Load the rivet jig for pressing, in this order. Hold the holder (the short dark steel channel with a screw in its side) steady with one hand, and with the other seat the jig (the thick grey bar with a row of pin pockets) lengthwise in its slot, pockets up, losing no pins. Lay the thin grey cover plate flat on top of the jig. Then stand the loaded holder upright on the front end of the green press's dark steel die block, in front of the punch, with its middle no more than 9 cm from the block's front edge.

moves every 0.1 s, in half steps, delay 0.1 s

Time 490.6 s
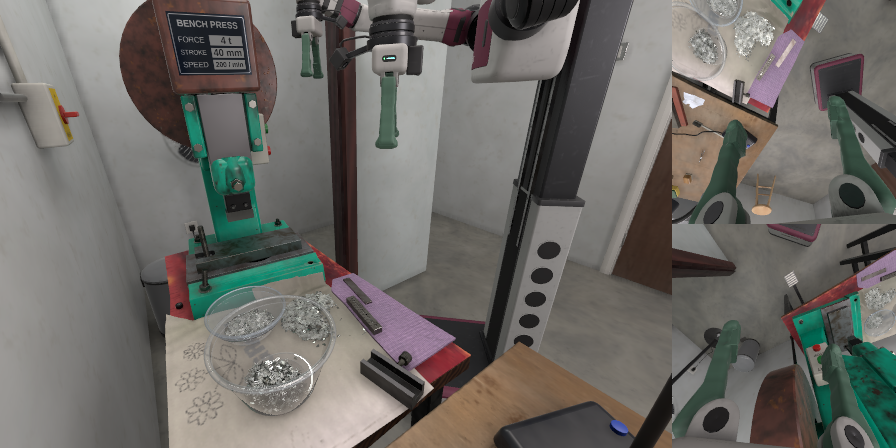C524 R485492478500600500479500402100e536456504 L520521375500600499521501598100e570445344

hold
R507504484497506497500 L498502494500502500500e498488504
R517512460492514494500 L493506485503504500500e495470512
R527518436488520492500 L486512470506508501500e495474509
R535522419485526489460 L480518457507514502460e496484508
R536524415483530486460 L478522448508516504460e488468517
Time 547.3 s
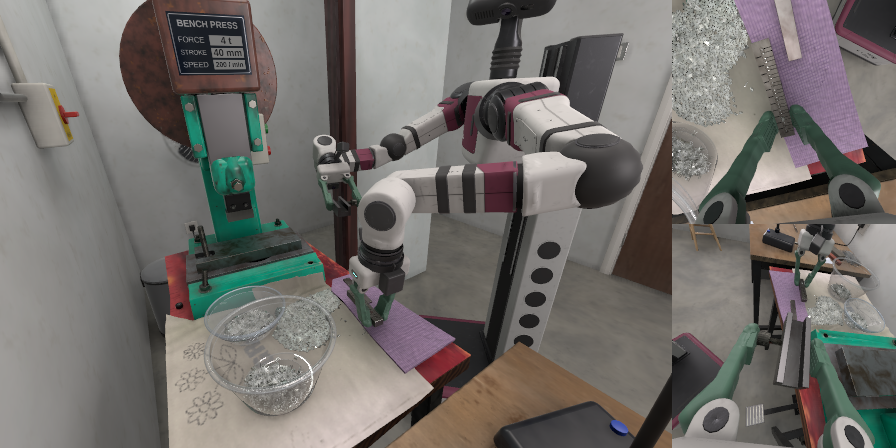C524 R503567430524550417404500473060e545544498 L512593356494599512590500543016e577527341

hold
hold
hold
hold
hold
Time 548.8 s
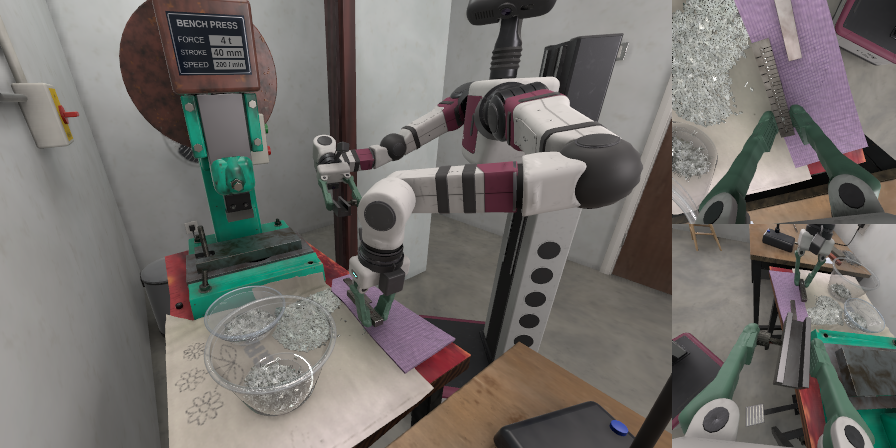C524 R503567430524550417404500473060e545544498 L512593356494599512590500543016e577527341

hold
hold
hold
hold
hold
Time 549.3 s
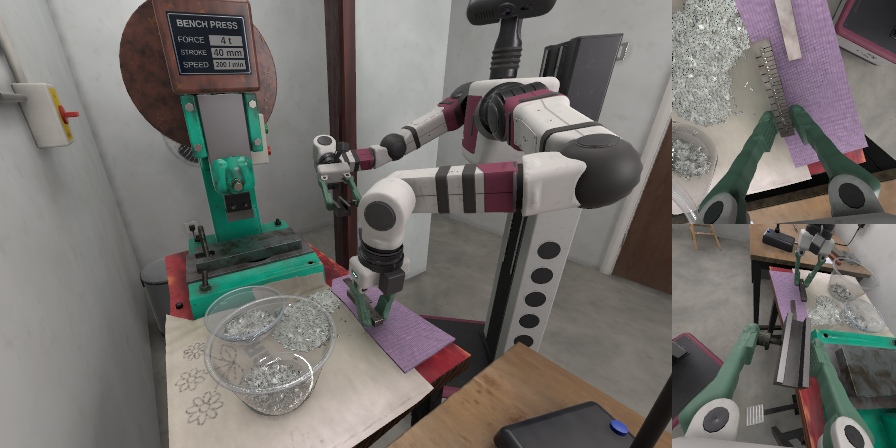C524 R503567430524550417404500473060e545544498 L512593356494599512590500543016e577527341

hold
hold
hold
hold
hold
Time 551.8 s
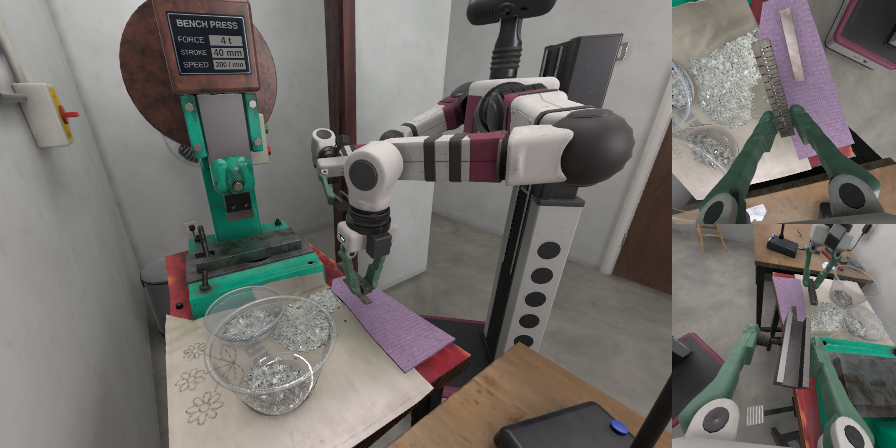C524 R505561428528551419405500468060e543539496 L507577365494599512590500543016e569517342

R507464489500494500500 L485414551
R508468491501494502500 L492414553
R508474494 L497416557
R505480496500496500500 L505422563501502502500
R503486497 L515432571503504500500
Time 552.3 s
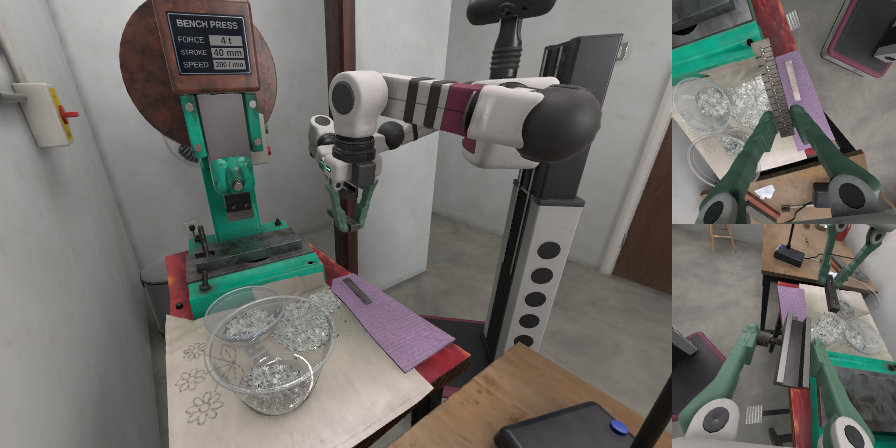C524 R507553425532552421407501463060e542532494 L504554380494599512591501542016e560513345

L522454583504504499500
L524478592507506502500
L519496588511506504500
L511506579513504503500
L504508559513504503500
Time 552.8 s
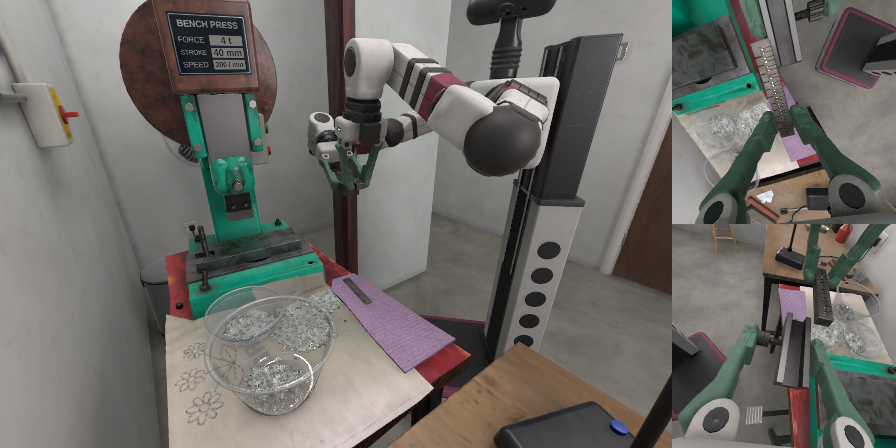C524 R507552424533552421408501462060e542532494 L509546402492598517592501538016e548523352

L502506540510504502500
L502502522
hold
hold
hold
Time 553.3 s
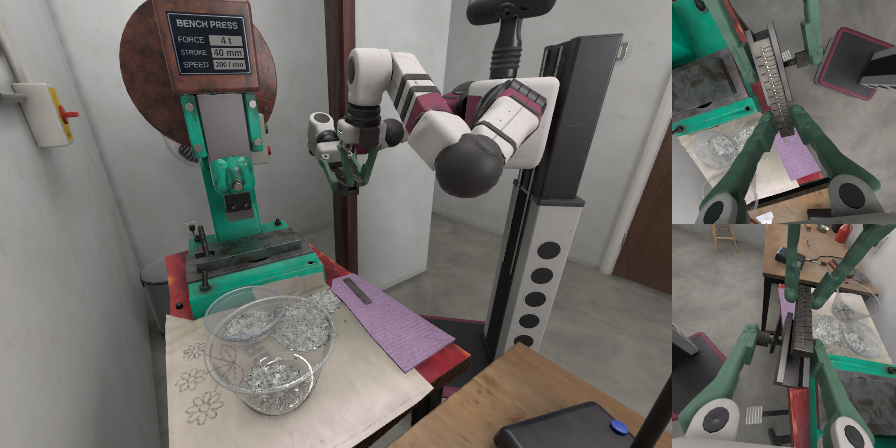C524 R507552424533552421408501462060e542532494 L509547409491597522593500537016e545527355

hold
hold
hold
hold
hold
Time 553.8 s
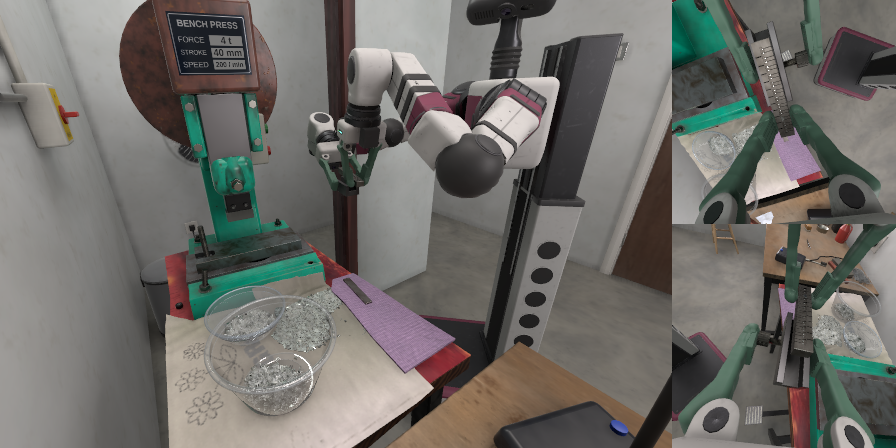C524 R507552424533552421408501462060e542532494 L509547409491597522593500537016e545527355

hold
hold
hold
hold
hold
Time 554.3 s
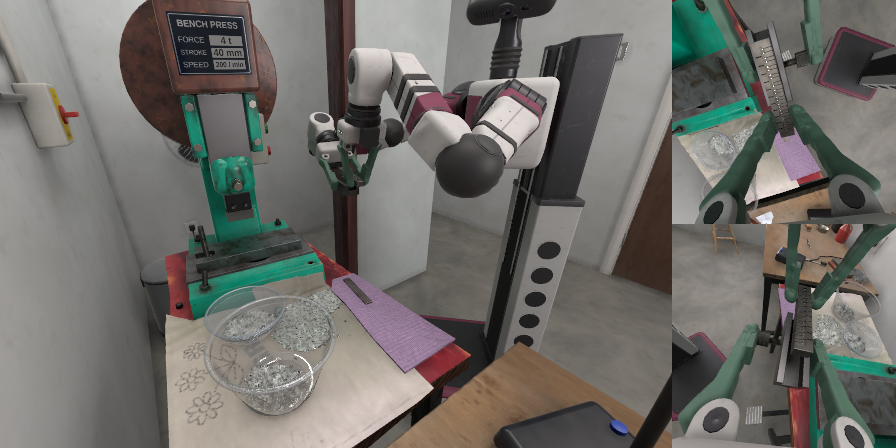C524 R507552424533552421408501462060e542532494 L509547409491597522593500537016e545527355

hold
hold
hold
hold
hold
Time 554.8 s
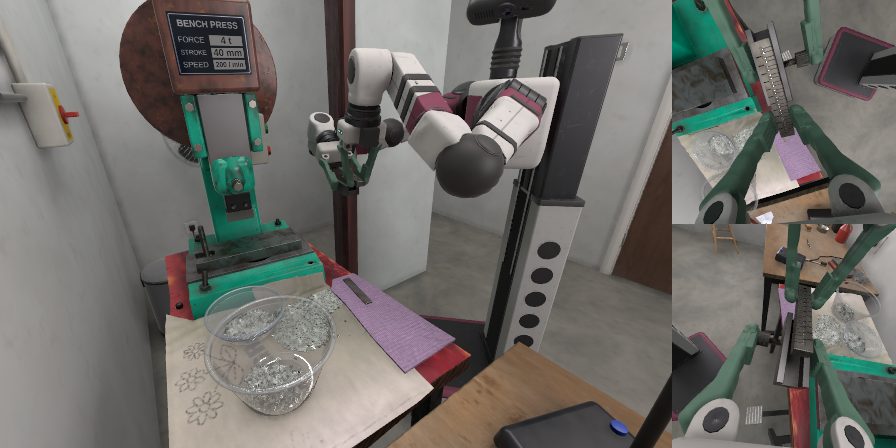C524 R507552424533552421408501462060e542532494 L509547409491597522593500537016e545527355

hold
hold
hold
hold
hold
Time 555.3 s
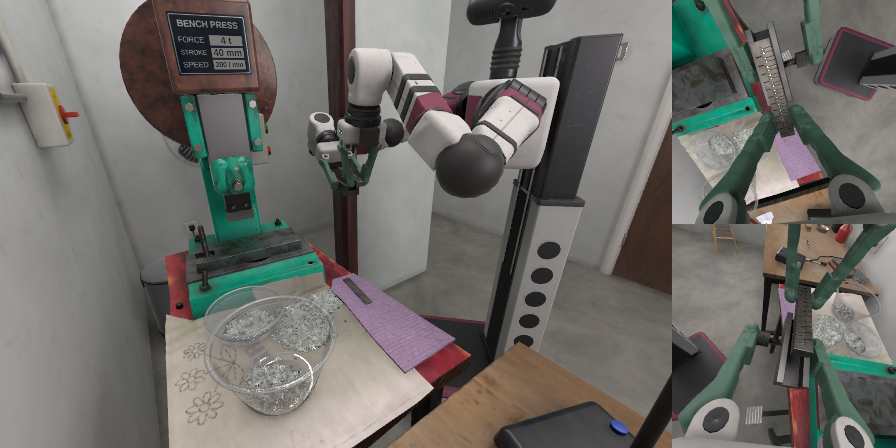C524 R507552424533552421408501462060e542532494 L509547409491597522593500537016e545527355

L501502502
L500506500
L500508500500498500500
L500508500
L503506500
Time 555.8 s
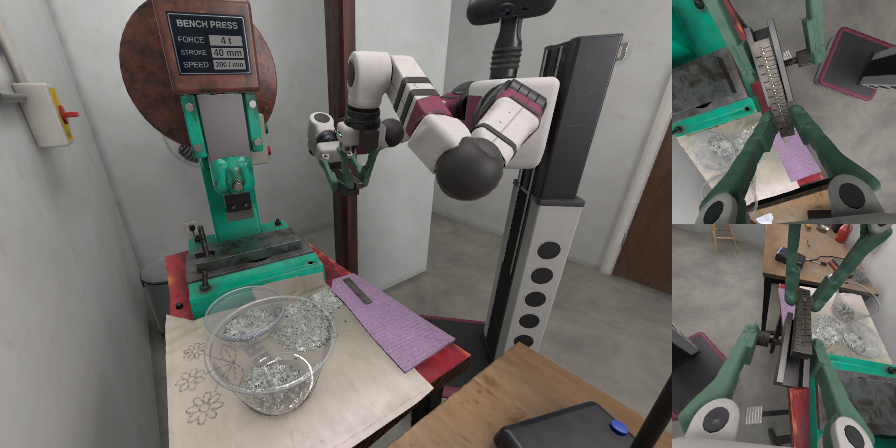C524 R507552424533552421408501462060e542532494 L509549409491597522593500537016e545529355

L503504500
hold
L501500502
hold
hold
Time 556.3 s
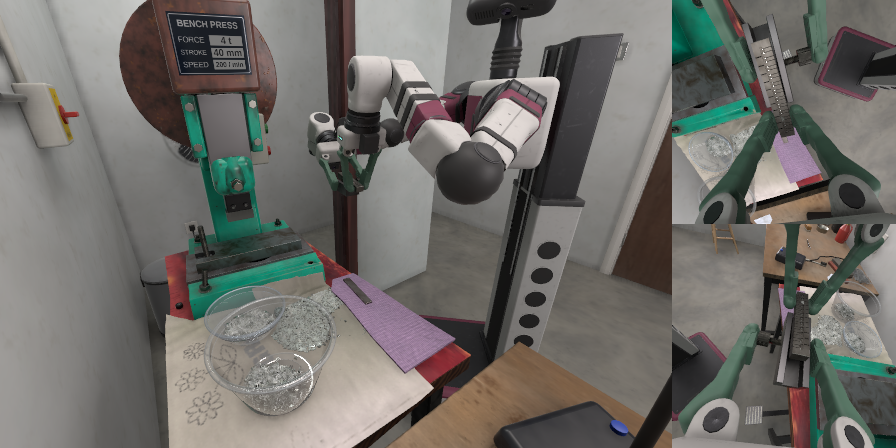C524 R507552424533552421408501462060e542532494 L509550409491597522593500537016e546530355

hold
hold
hold
hold
hold
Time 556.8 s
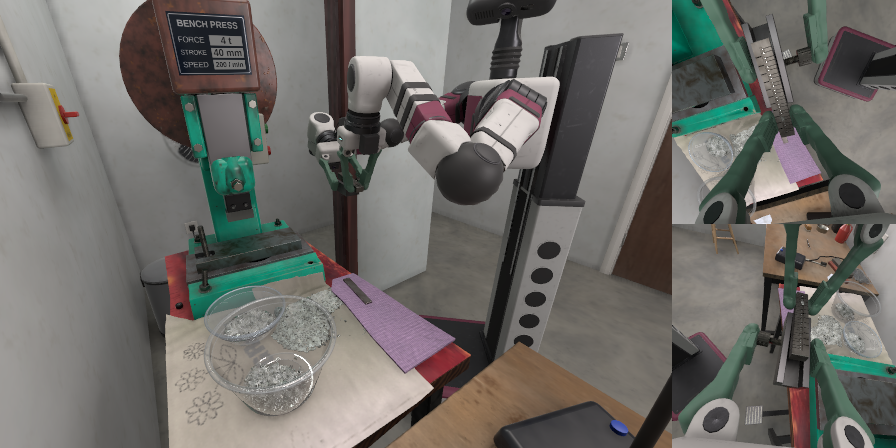C524 R507552424533552421408501462060e542532494 L509550409491597522593500537016e546530355

hold
hold
hold
hold
hold
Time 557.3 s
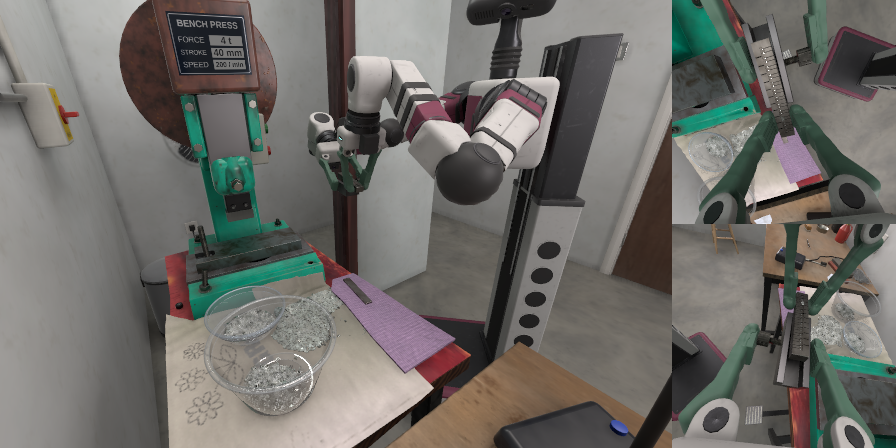C524 R507552424533552421408501462060e542532494 L509550409491597522593500537016e546530355

hold
hold
hold
hold
hold
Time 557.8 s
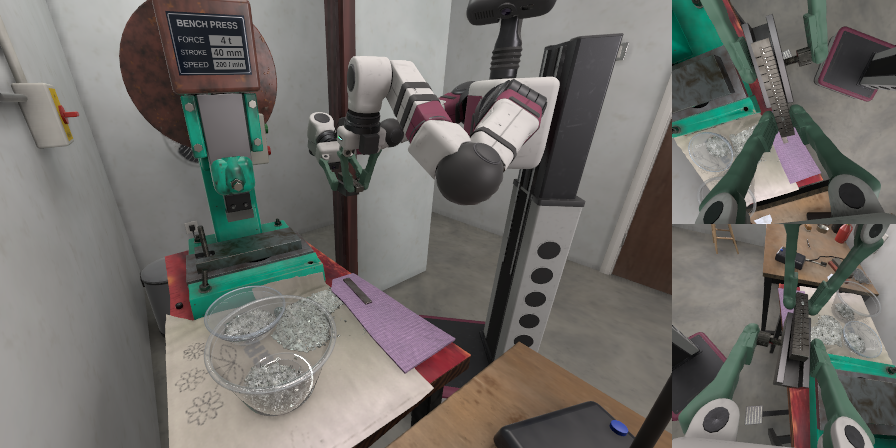C524 R507552424533552421408501462060e542532494 L509550409491597522593500537016e546530355

hold
hold
hold
hold
L502502499
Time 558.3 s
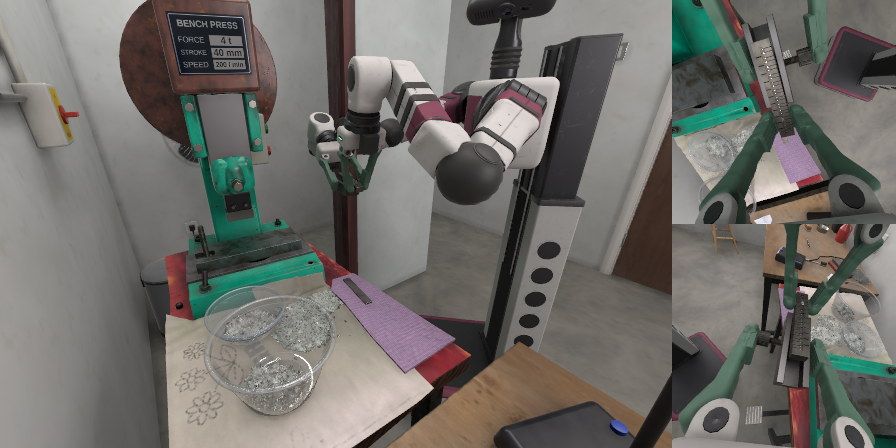C524 R507552424533552421408501462060e542532494 L509550409491597522593500537016e546530355

L502504499498500501500
L501506502497500500500
L501506502
L500504500
L503506500497500500511
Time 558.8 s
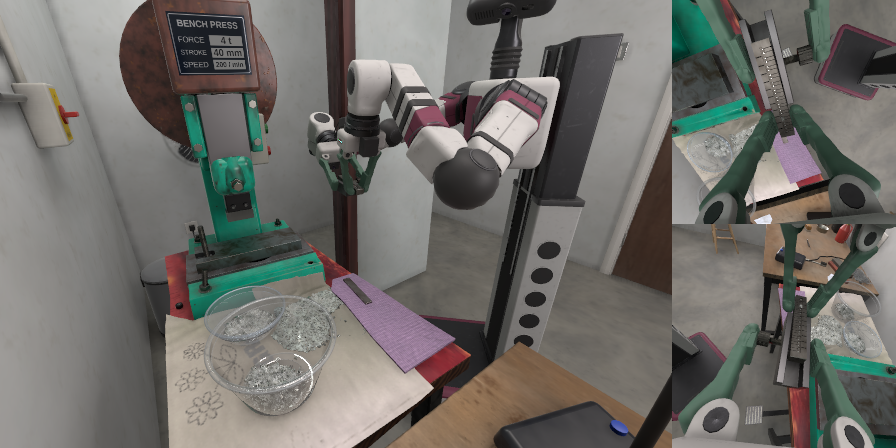C524 R507552424533552421408501462060e542532494 L509552409491597521593500537016e545532356

R503496500 L503504500
hold
hold
hold
hold
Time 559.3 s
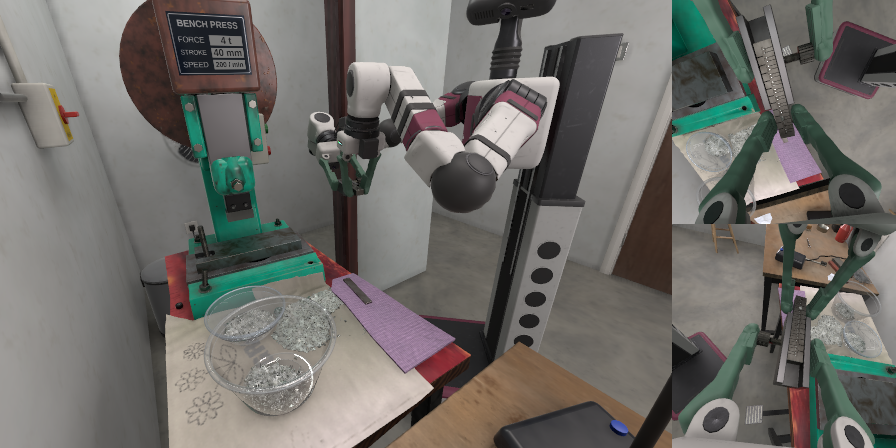C524 R507552424533552421408501462060e542532494 L509552409492598520593500537027e545534357

hold
hold
hold
hold
hold
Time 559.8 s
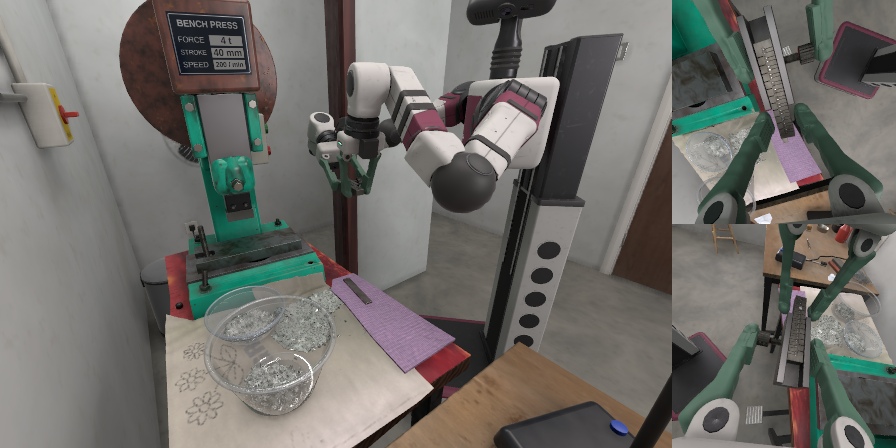C524 R507552424533552421408501462060e542532494 L509553409492598520593500537027e545534357

hold
hold
hold
hold
hold
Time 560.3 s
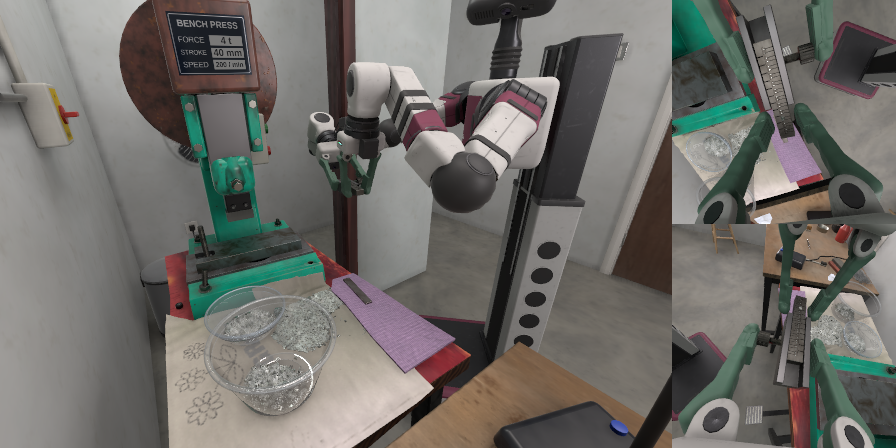C524 R507552424533552421408501462060e542532494 L509553409492598520593500537027e545534357

hold
hold
hold
hold
hold
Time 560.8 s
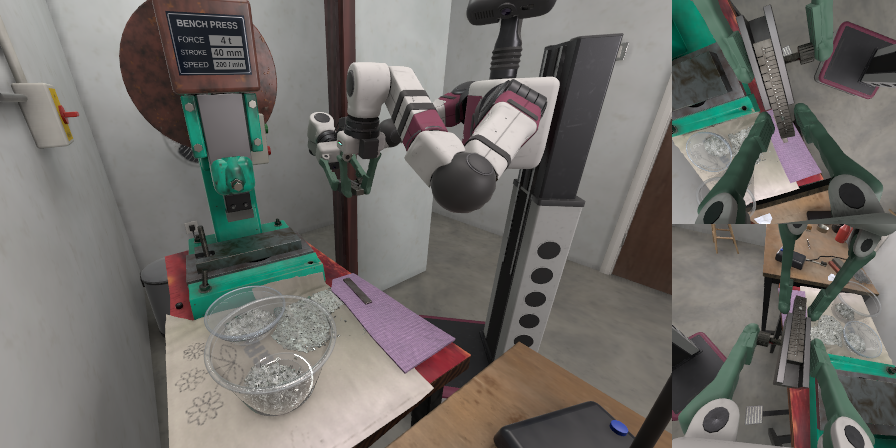C524 R507552424533552421408501462060e542532494 L509553409492598520593500537027e545534357

hold
hold
hold
hold
hold
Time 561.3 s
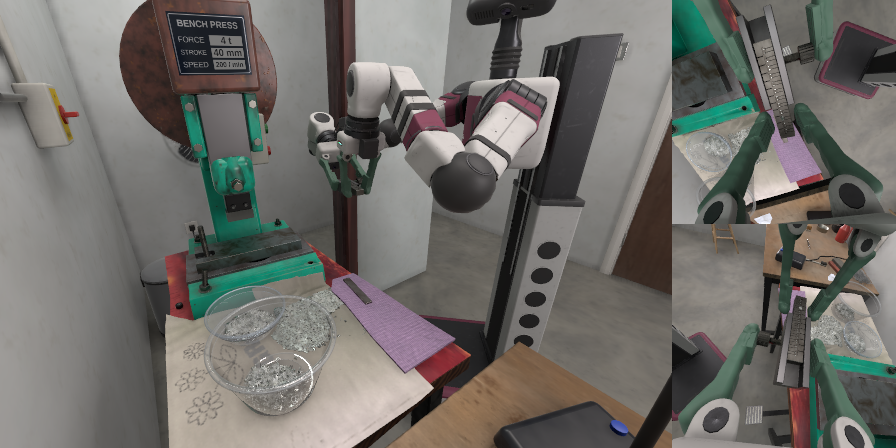C524 R507552424533552421408501462060e542532494 L509553409492598520593500537027e545534357

hold
hold
L507500489503500500500
L511502478507500502500
L514504473510500502500
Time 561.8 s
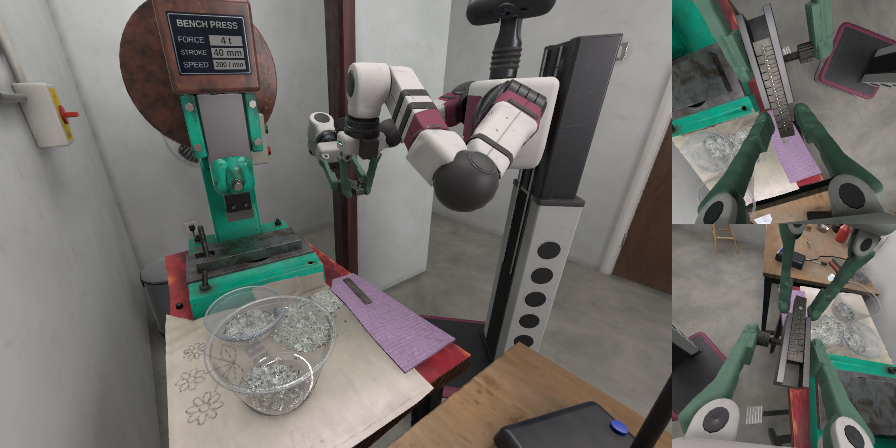C524 R507552425533552421408501462060e542532494 L509553407492597521593500537027e550528352

L514504470510500502500
L514502473508500504500
L509500480505500503500
L505498491504500502500
hold
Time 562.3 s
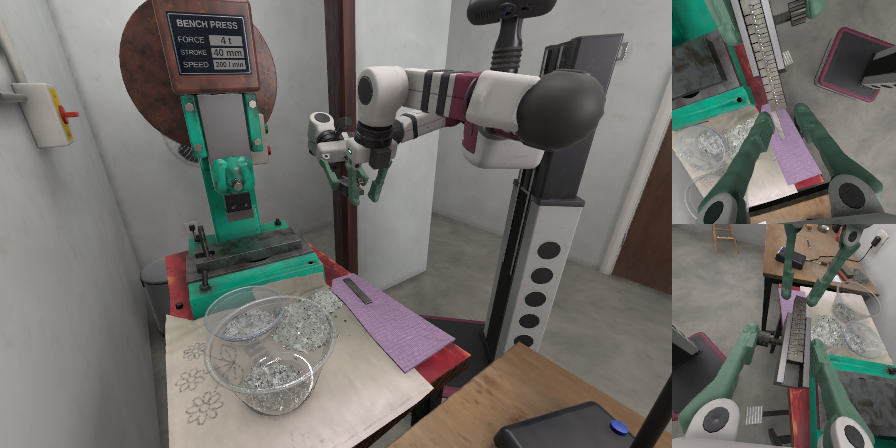C524 R507552424533552421408501462060e542532494 L513554400489595528593500537027e565504344

hold
L500500500500500500473
hold
hold
hold
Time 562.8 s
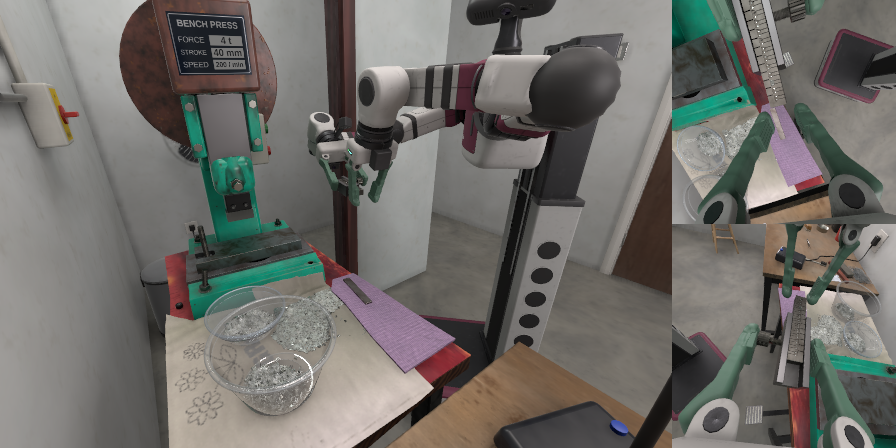C524 R507552424533552421408501462060e542532494 L512554400489595529593499537027e565504344

hold
hold
hold
hold
L501498502
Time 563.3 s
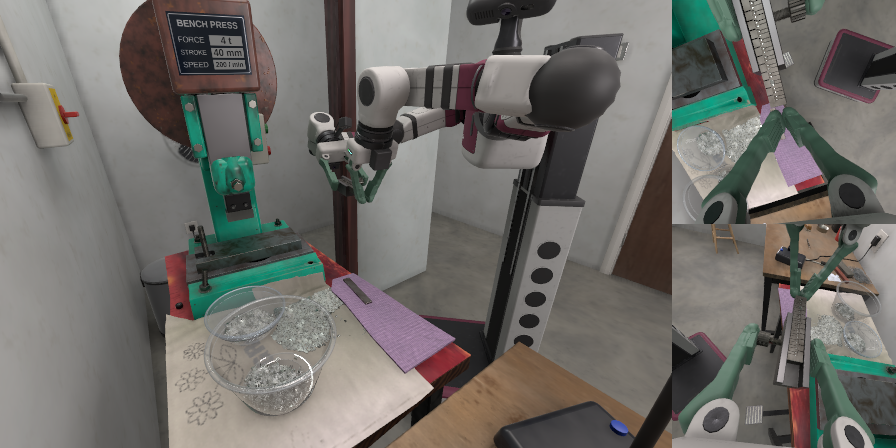C524 R507552424533552421408501462060e542532494 L512554400489595529593499537000e565504344

L499498506
L497500513
L497500515
L496500517
L496500517
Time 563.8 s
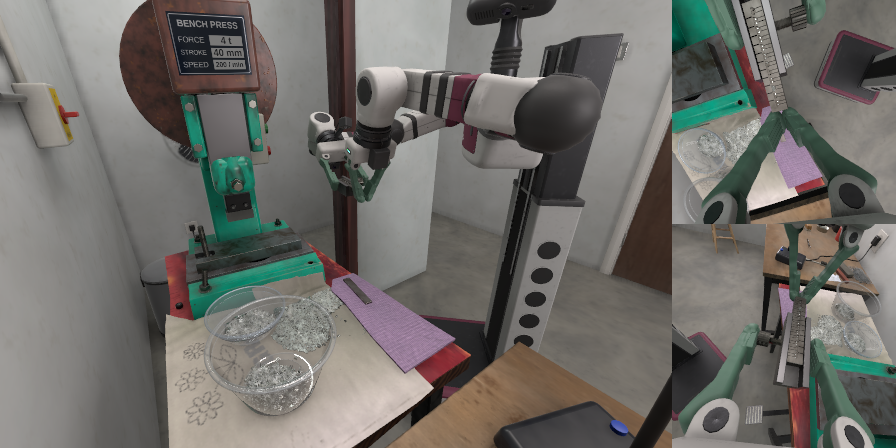C524 R507552424533552421408501462060e542532494 L512554403489595528593499537000e561514345

L496498517
L496498517
L496498517
L496500514
L497500513
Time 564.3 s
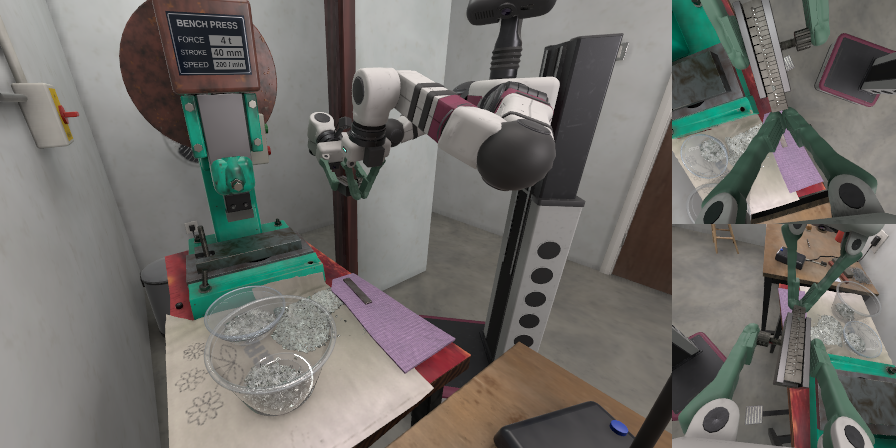C524 R507552424533552421408501462060e542532494 L510554407489595528593499537000e554525349

hold
hold
hold
hold
hold
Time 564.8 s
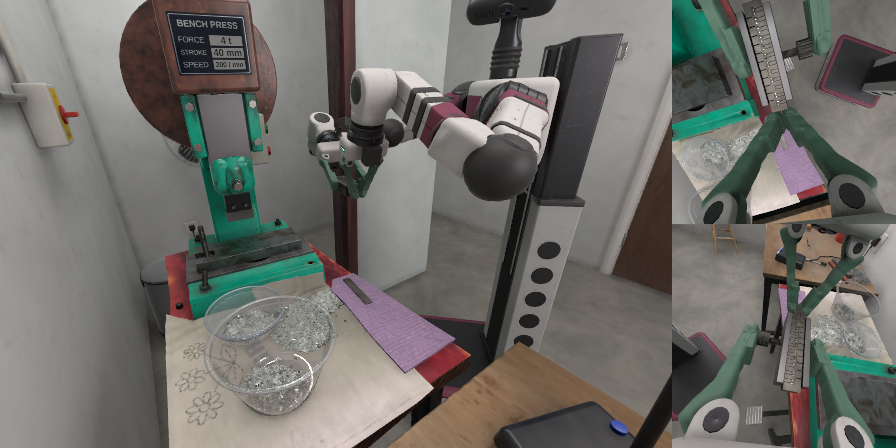C524 R507552424533552421408501462060e542532494 L509554408489595529593499537000e553527350

hold
hold
hold
hold
hold
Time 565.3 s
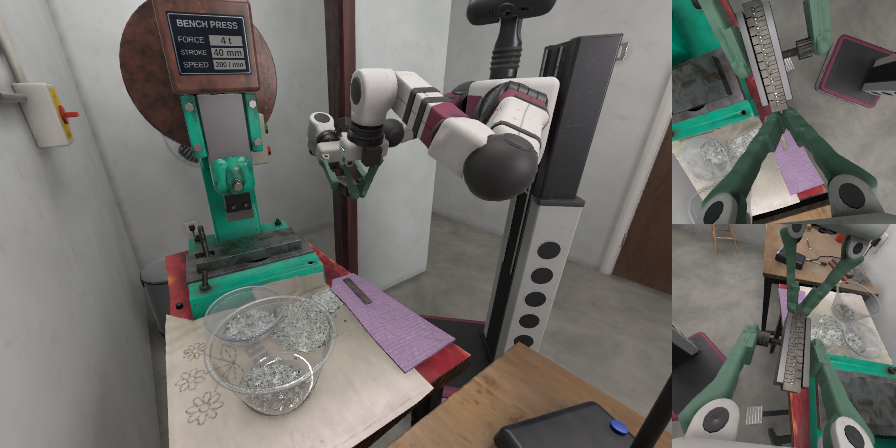C524 R507552424533552421408501462060e542532494 L509554408489595529593499537000e553527350

hold
hold
hold
hold
hold
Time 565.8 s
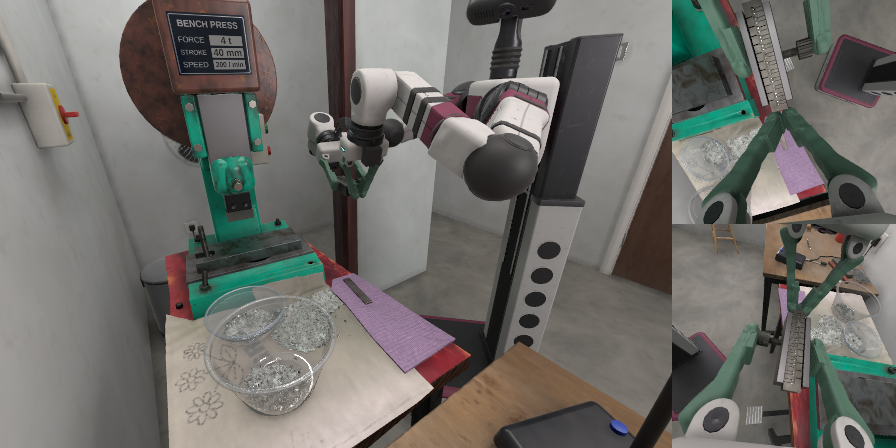C524 R507552424533552421408501462060e542532494 L509554408489595529593499537000e553527350

hold
hold
hold
hold
hold
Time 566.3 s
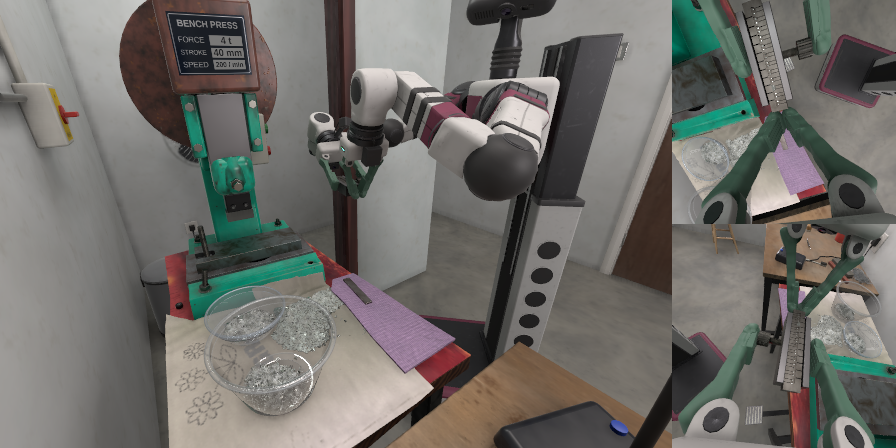C524 R507552424533552421408501462060e542532494 L509554408489595529593499537000e553527350

hold
hold
hold
hold
hold
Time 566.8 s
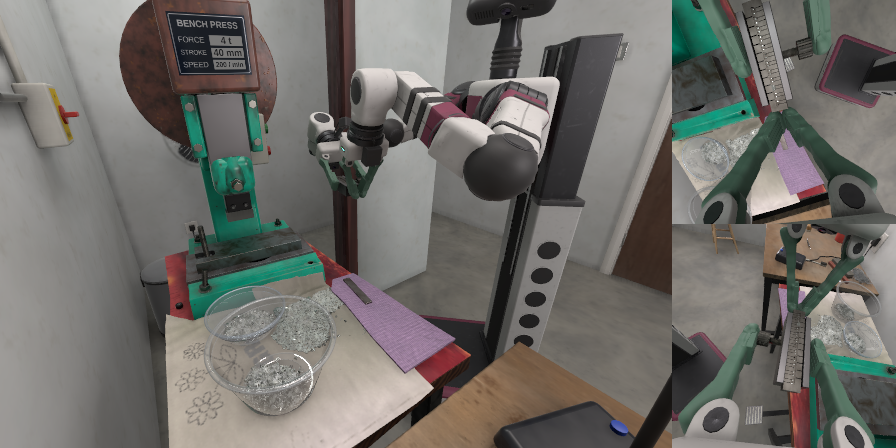C524 R507552424533552421408501462060e542532494 L509554408489595529593499537000e553527350

L509498482
L513500463500500500522
L514514444497498500500
L509532433494496499500
L494554440490494498500
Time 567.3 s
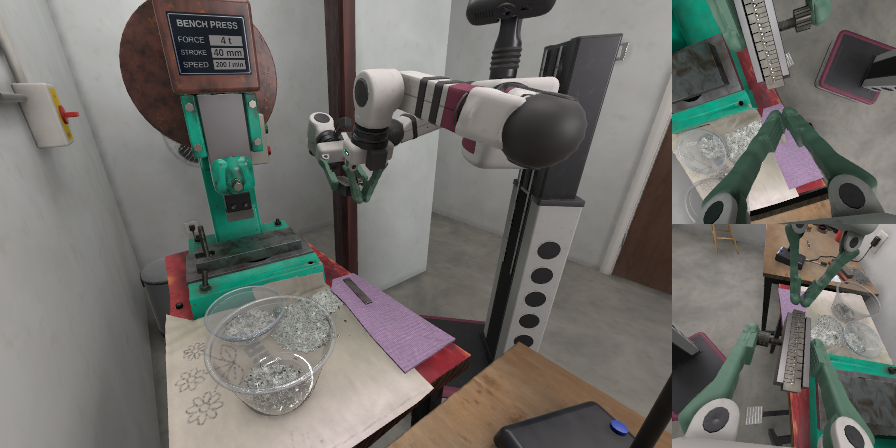C524 R507552424533552421408501462060e542532494 L512557399490596527592499538003e566506343

L482572453489494496500
L478586464486494496500
L481590471485494494500
L486588483486496496500
L494582492486498496500
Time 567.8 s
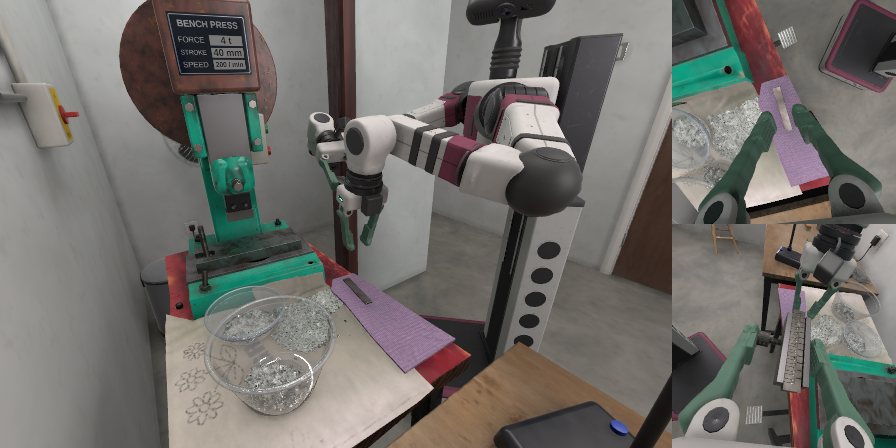C524 R507552424533552421407501462060e542532494 L507578387493598517590499543022e564543350

L499564498487498497500
L501544502490500498500
L500522503
hold
L501498502
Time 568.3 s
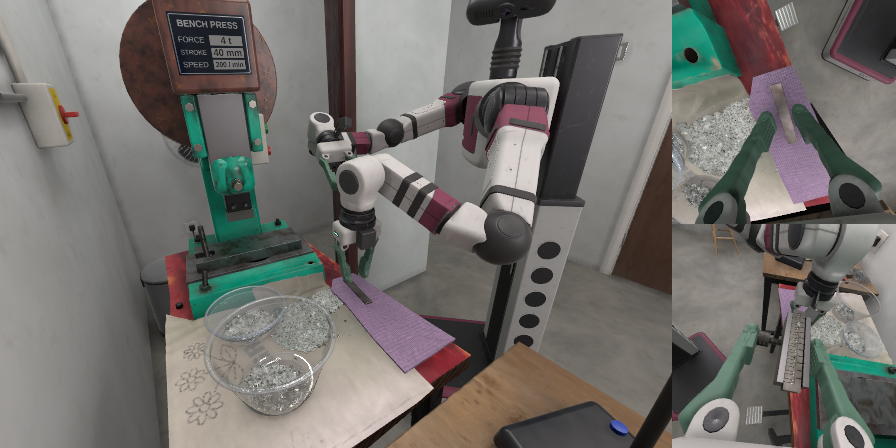C524 R507552424533552421408501462060e542532494 L506592386496599510590500543022e563558360

hold
hold
hold
hold
L500498503
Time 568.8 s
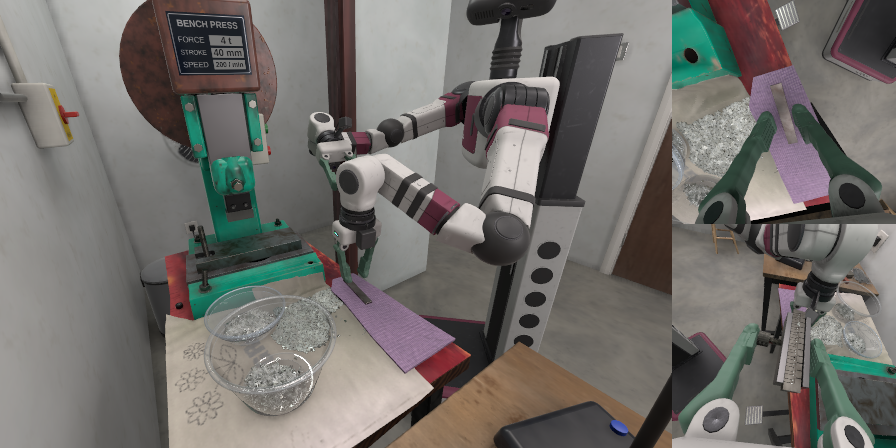C524 R507552424533552421408501462060e542532494 L506591386495599509590500543022e563558360

hold
hold
hold
hold
hold
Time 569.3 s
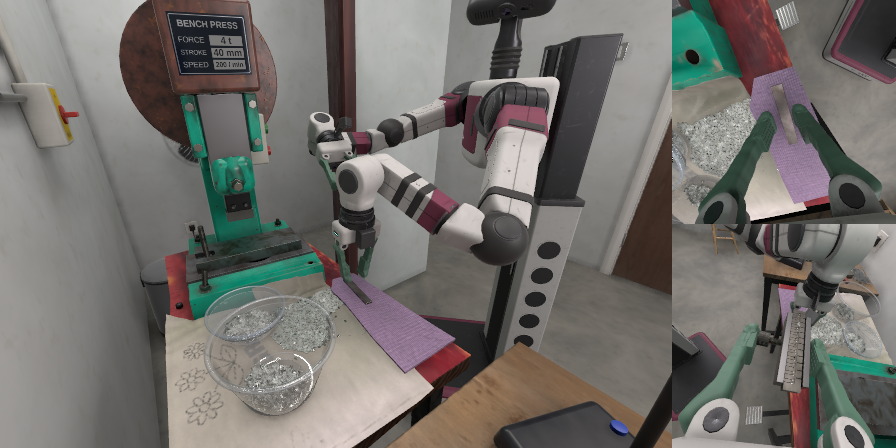C524 R507552424533552421408501462060e542532494 L506591386495599509590500543022e563559360

hold
hold
hold
hold
hold
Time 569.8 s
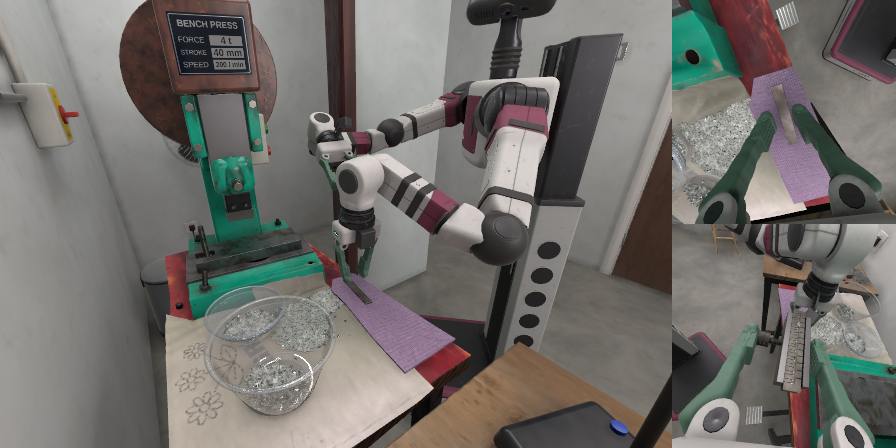C524 R507552424533552421408501462060e542532494 L506591386495599509590500543022e563559360

hold
hold
hold
hold
hold
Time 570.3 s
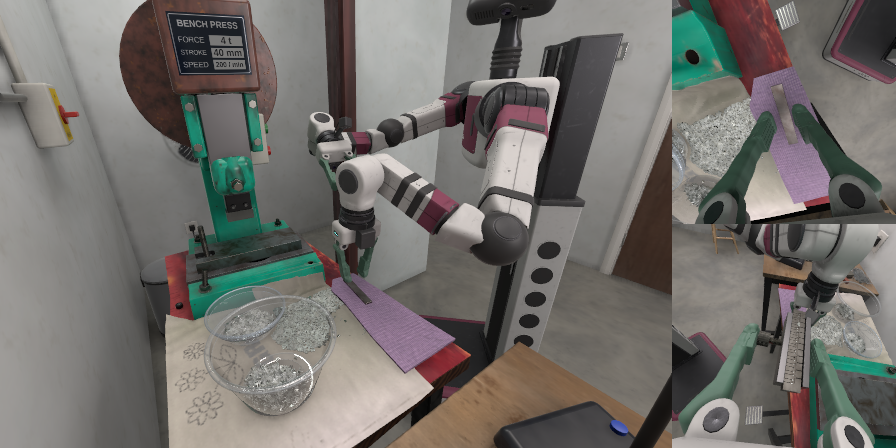C524 R507552424533552421408501462060e542532494 L506591386495599509590500543022e563559360

hold
hold
hold
hold
hold
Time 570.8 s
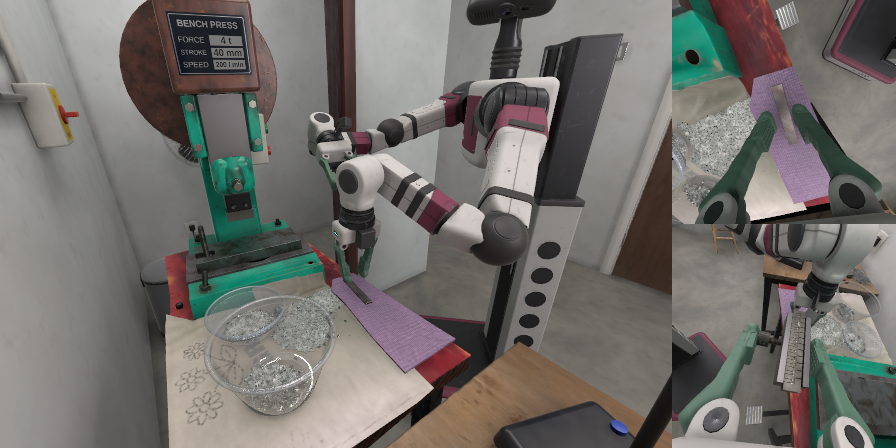C524 R507552424533552421408501462060e542532494 L506591386495599509590500543022e563559360

hold
hold
hold
hold
hold
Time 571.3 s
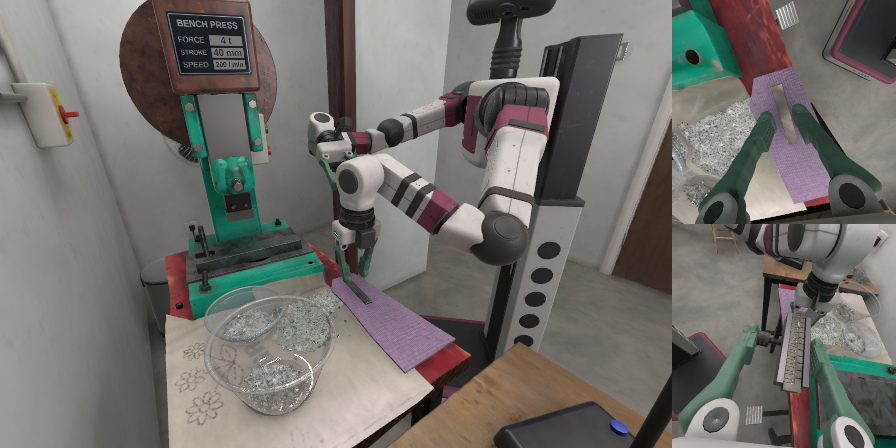C524 R507552424533552421408501462060e542532494 L506591386495599509590500543022e563559360

hold
hold
hold
hold
hold
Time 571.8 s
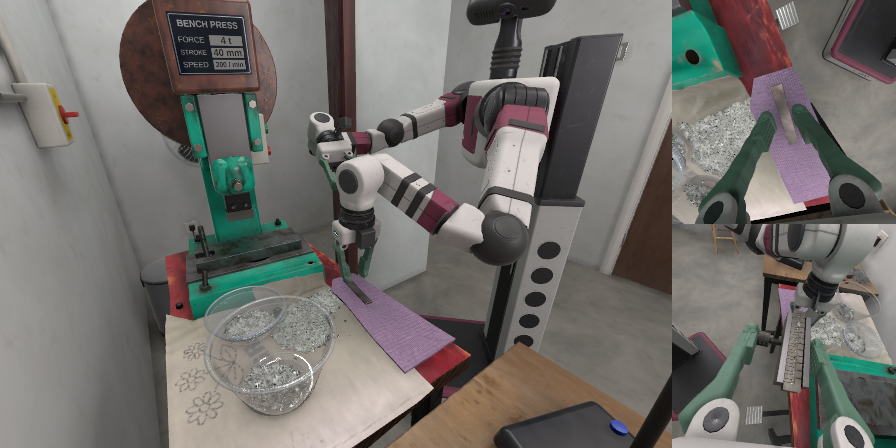C524 R507552424533552421408501462060e542532494 L506591386495599509590500543022e563559360

hold
hold
hold
hold
hold
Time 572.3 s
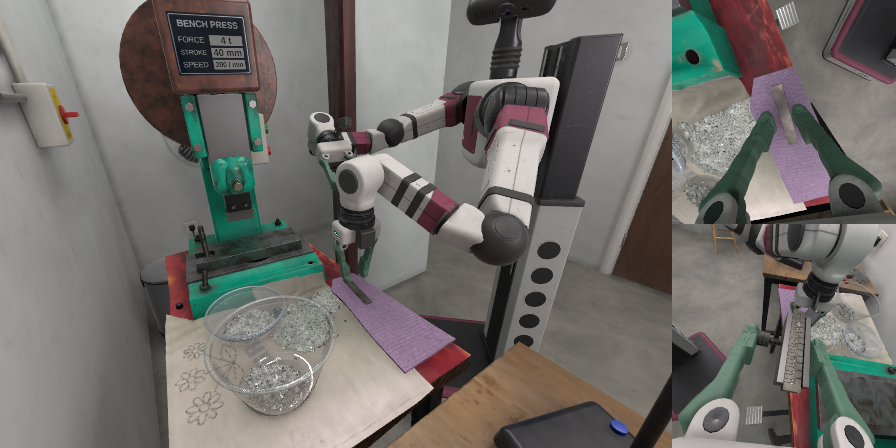C524 R507552424533552421408501462060e542532494 L506591386495599509590500543022e563559360

hold
hold
hold
hold
hold
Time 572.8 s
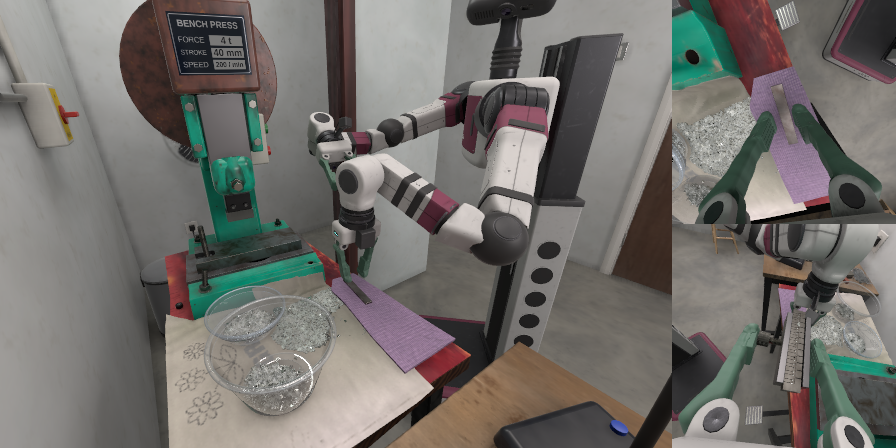C524 R507552424533552421408501462060e542532494 L506591386495599509590500543022e563559360

hold
hold
hold
hold
hold
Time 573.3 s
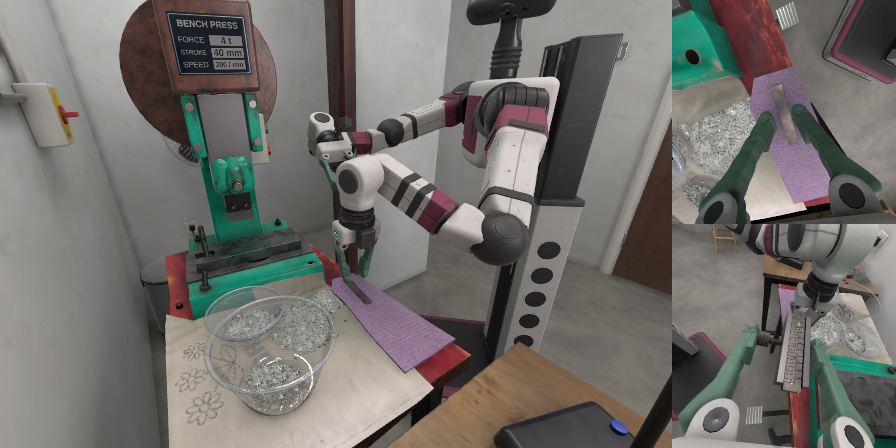C524 R507552424533552421408501462060e542532494 L506591386495599509590500543022e563559360

hold
hold
hold
hold
hold
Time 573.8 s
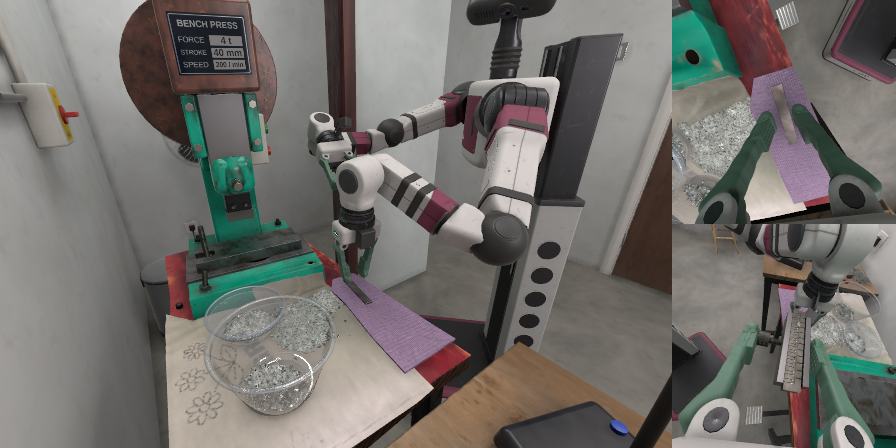C524 R507552424533552421408501462060e542532494 L506591386495599509590500543022e563559360

hold
hold
L502510499500498500497
L500522497
L500526497
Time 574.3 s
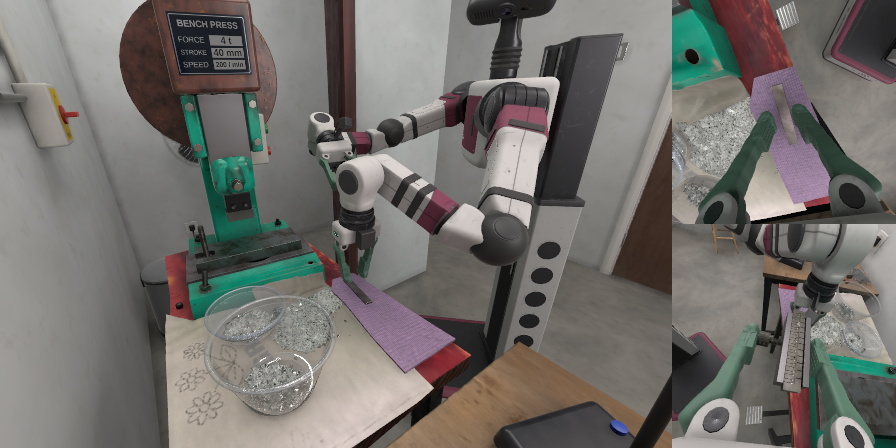C524 R507552424533552421408501462060e542532494 L506593386496599509590500544022e564560361

L502524499
L502518499
L500512500
L501506502
hold
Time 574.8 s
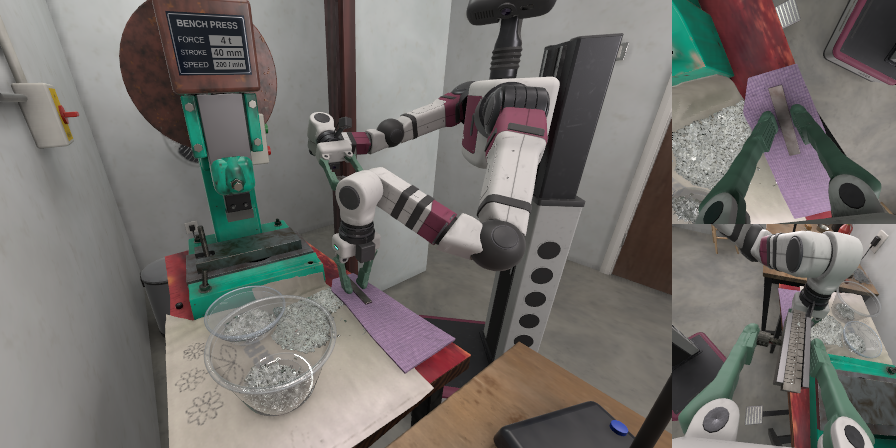C524 R507552424533552421408501462060e542532494 L506598385496599509590500544019e565564364

hold
L501500502500500500491
hold
hold
hold
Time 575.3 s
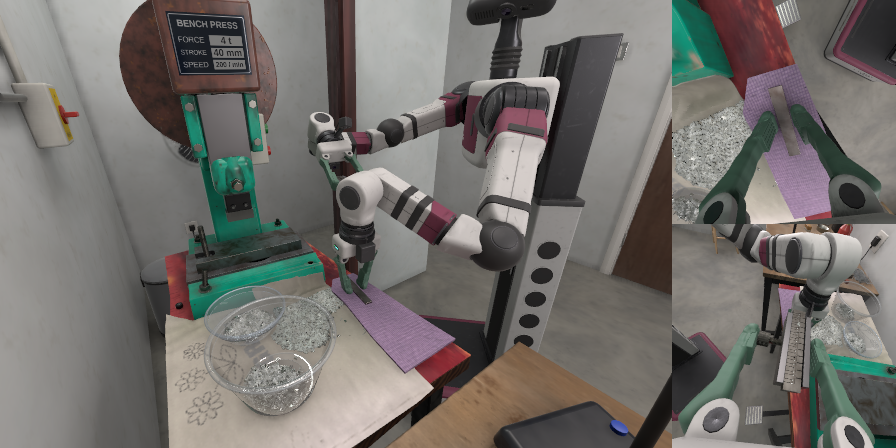C524 R507552424533552421408501462060e542532494 L506598386495599509590500544015e565564364

hold
hold
L500500500500500500495
hold
hold
